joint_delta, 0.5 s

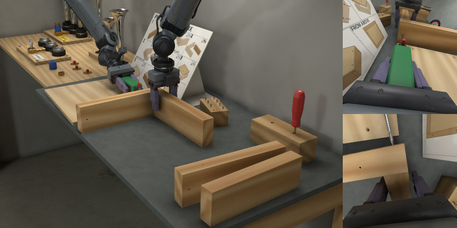R joints 59 10 -125 86 -48 -28 -120, 278 -54 50, 0 0 -100, 97 26 0, 58. L joints -10 32 -32 59 -51 36 156, 218 169 37, 25 -91 -34, -96 -27 -1, 46. Torso joints 741. Base. Camera -108 -1380 612, 27 88 -40, 95 -30 0

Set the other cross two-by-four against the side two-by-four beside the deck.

R587589550680397486622500 L467583523629480460469490
